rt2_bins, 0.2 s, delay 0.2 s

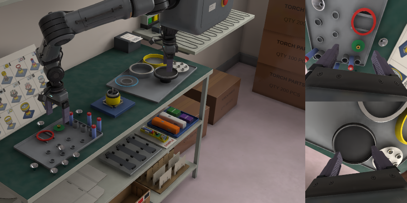R 276 -271 89, -1 0 -100, 69 -72 -1, 78. L 383 404 88, 0 0 -100, 100 -2 0, 87. Base. Camera -791 1467 1125, 47 -71 -53, -82 -57 4

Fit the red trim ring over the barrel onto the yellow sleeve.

0 128 128 128 128 128 128 43 130 143 115 128 127 124 19 128 128 128
